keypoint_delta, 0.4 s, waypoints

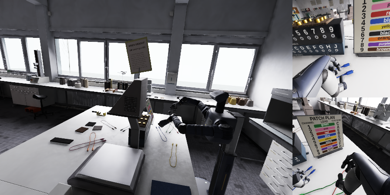R 388 550 1531, -36 88 -32, -51 10 86, 7, tips 18 31 107, 18 63 108, 6 43 74, -10 40 66, -22 39 60. L 243 714 1405, -10 88 46, 98 0 21, 7, tips 18 -31 106, 18 -63 108, 6 -43 74, -10 -40 66, -21 -39 60. Base. Camera 761, 2 25 97, 100 -7 0

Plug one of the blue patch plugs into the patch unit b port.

R500500500498500503502499496t500500500i500500500m499500500r500500499l500500500 L484539499505500500496500499t500503500i499497500m500500500r500500500l500500499 B500500500
